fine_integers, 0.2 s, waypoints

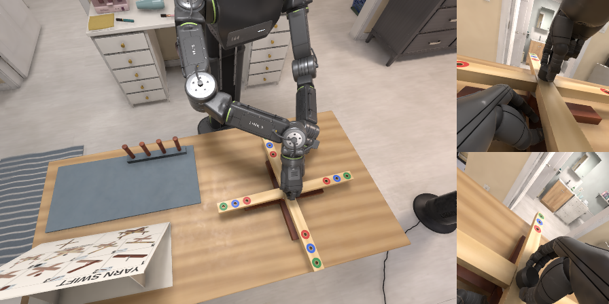R 686 -149 97, 0 0 -100, 93 -38 0, 27, tips 10 19 105, 20 59 106, 5 59 105, -8 34 48, -18 33 44. L 631 -123 30, 1 -82 -57, -100 -1 0, 5, tips 13 -27 105, 13 -52 105, 5 -37 62, -8 -34 55, -18 -33 50. Base. Camera 799 -441 767, -43 23 -88, 45 89 1
68642,-14886,9743,-26016,-17533,5,2747,985,1893,10452,1962,5941,10556,470,5858,10518,-824,3388,4793,-1846,3338,4378,63128,-12273,3006,16501,-16314,8604,474,1302,-2698,10457,1308,-5171,10534,528,-3692,6235,-808,-3368,5515,-1814,-3287,4977,0,0,0

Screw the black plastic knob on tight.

68636,-15062,9627,-14795,-27664,43,3801,1161,1364,10455,1975,6419,10557,553,6546,10528,-825,3386,5094,-1747,3235,4583,63178,-12273,2604,16556,-16372,8555,268,388,-2842,10289,1297,-5207,10539,522,-3688,6187,-811,-3373,5597,-1799,-3288,4983,16,19,4
